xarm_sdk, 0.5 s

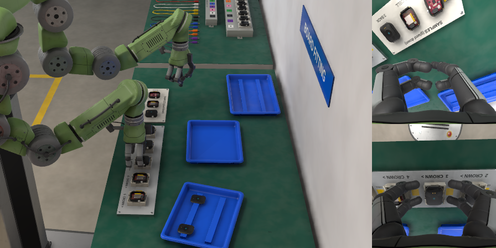R 367 7 834, 0 0 -100, -9 100 0, 50, tips 18 -33 133, 18 33 133, -18 33 133, -18 -33 133. L 463 413 899, 0 0 -100, 41 91 0, 0, tips 0 0 147, 18 -11 108, -18 -11 108, -18 12 108. Base. Camera 687 -1335 1883, -10 83 -55, 99 11 0
right.set_servo_cartesian([367.1, 7.2, 834.3, -179.9, -0.1, -175.0])
right.set_gripper_position(339)
right.move_thumb(18.4, -33.0, 132.7)
right.move_index(18.4, 33.3, 132.5)
right.move_middle(-18.4, 33.2, 132.5)
right.move_ring(-18.4, -33.3, 132.6)
left.set_servo_cartesian([463.2, 413.1, 899.5, 179.9, 0.0, 155.8])
left.set_gripper_position(0)
left.move_thumb(0.2, -0.4, 147.0)
left.move_index(18.4, -11.4, 108.2)
left.move_middle(-18.4, -11.2, 108.2)
left.move_ring(-18.4, 11.5, 108.1)
base.move(0.0, 0.0, 0.0)

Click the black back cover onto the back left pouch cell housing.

right.set_servo_cartesian([367.3, 7.1, 846.6, -179.9, -0.1, -175.0])
right.set_gripper_position(342)
right.move_thumb(18.4, -33.0, 132.2)
right.move_index(18.4, 33.3, 132.2)
right.move_middle(-18.4, 32.8, 132.0)
right.move_ring(-18.4, -33.6, 132.7)
left.set_servo_cartesian([463.2, 413.2, 899.5, 179.9, 0.0, 155.8])
left.move_index(18.4, -11.5, 108.4)
left.move_middle(-18.4, -11.1, 107.9)
left.move_ring(-18.4, 11.6, 108.1)
base.move(0.2, -0.1, 0.0)
